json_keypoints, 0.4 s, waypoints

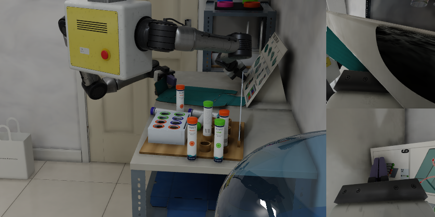R 740 -219 906, 74 -22 -64, 43 -57 70, 0. L 454 8 905, -28 -94 -17, 96 -29 2, 0. Base. Camera -1294 -1208 1528, 76 56 -34, 59 -81 0
{"right": {"points": [651.6, -192.9, 982.4, 735.7, -213.5, 898.7, 744.5, -225.1, 912.8]}, "left": {"points": [488.6, 121.0, 925.4, 464.0, 4.8, 905.6, 444.8, 10.6, 905.3]}, "base": [0.0, 0.0, 0.000]}

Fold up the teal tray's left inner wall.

{"right": {"points": [663.2, -194.6, 975.7, 745.7, -214.2, 889.9, 756.6, -228.5, 907.3]}, "left": {"points": [493.7, 124.5, 924.1, 469.1, 8.3, 904.3, 450.0, 14.1, 904.1]}, "base": [-0.1, -0.1, 0.000]}
